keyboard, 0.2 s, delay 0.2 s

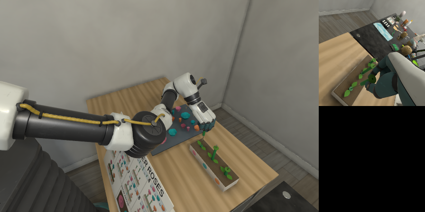R 177 512 455, 4 100 -3, 65 -5 -76, 0, tips 15 36 124, 16 58 125, 7 45 64, -10 42 58, -22 41 52. Base. Camera 697, -3 63 77, 100 5 0

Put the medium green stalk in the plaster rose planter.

> f11
